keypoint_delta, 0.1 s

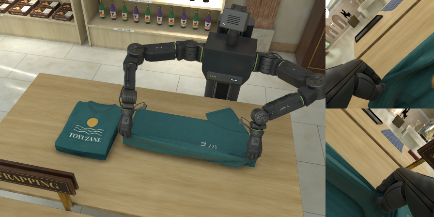R -155 1165 959, 0 100 3, -19 3 -98, 1, tips 14 29 104, 17 43 106, 7 42 105, -10 39 103, -23 40 92. L 420 1164 841, 0 100 3, 19 -2 98, 0, tips 16 -40 101, 13 -53 106, 2 -48 106, -11 -43 102, -24 -45 92. Base. Camera 2055, 1 71 70, 100 -1 0

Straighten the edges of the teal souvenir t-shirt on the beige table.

R495513476502500505504501514t503534481i498480490m497490495r500500500l500501500 L495514476503498509503500509t501478487i504521491m501511495r501500500l500500500
